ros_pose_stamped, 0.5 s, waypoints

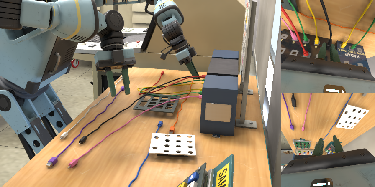R 443 -414 177, 29 -41 -87, 82 57 1, 31. L 605 119 88, 50 0 -87, 0 100 0, 15. Base. Camera 756 -1400 528, -23 92 -33, 97 25 0
right_pose: {position: {x: 0.4430, y: -0.4143, z: 0.1765}, orientation: {x: 0.451, y: 0.854, z: -0.116, w: 0.231}}
right_gripper: {position: 0.0315}
left_pose: {position: {x: 0.6048, y: 0.1195, z: 0.0880}, orientation: {x: 0.000, y: 0.966, z: -0.002, w: 0.257}}
left_gripper: {position: 0.0145}
base: {forward: 0.0000, left: 0.0000, turn_left: 0.000}

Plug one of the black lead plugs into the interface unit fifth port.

right_pose: {position: {x: 0.4429, y: -0.4143, z: 0.1765}, orientation: {x: 0.451, y: 0.854, z: -0.116, w: 0.231}}
left_pose: {position: {x: 0.6173, y: 0.1185, z: 0.0524}, orientation: {x: 0.000, y: 0.966, z: -0.004, w: 0.257}}
left_gripper: {position: 0.0000}
